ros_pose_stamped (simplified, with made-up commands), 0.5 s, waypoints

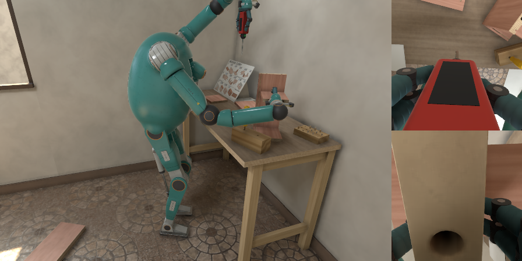R 547 -90 978, 9 100 0, 2 0 -100, 30, tips 0 -25 145, 12 23 146, -12 22 146. L 394 106 1296, -1 -3 -100, 40 -92 2, 35, tips 0 25 144, 12 -27 146, -12 -27 146. Base. Camera 234 -1325 1325, -6 91 -41, 100 7 1
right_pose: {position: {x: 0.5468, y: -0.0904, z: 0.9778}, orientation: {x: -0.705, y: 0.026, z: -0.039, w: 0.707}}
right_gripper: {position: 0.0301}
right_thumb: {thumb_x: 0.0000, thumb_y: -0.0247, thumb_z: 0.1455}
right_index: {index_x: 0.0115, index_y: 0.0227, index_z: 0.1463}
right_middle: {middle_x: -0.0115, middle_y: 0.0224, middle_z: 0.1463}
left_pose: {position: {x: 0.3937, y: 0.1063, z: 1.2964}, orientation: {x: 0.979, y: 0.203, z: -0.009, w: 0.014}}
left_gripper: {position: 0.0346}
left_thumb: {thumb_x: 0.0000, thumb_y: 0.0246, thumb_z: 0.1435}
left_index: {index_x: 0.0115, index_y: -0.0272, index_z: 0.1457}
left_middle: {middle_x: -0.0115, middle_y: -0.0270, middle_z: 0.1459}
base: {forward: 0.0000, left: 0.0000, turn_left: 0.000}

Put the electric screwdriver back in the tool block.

right_pose: {position: {x: 0.5447, y: -0.1054, z: 0.9786}, orientation: {x: -0.705, y: 0.025, z: -0.040, w: 0.707}}
right_gripper: {position: 0.0441}
right_thumb: {thumb_x: 0.0000, thumb_y: -0.0311, thumb_z: 0.1454}
right_index: {index_x: 0.0115, index_y: 0.0299, index_z: 0.1461}
right_middle: {middle_x: -0.0115, middle_y: 0.0302, middle_z: 0.1462}
left_pose: {position: {x: 0.3927, y: 0.1061, z: 1.2984}, orientation: {x: 0.979, y: 0.203, z: -0.008, w: 0.014}}
left_gripper: {position: 0.0197}
left_thumb: {thumb_x: 0.0000, thumb_y: -0.0195, thumb_z: 0.1165}
left_index: {index_x: 0.0115, index_y: 0.0114, index_z: 0.1292}
left_middle: {middle_x: -0.0115, middle_y: 0.0115, middle_z: 0.1288}
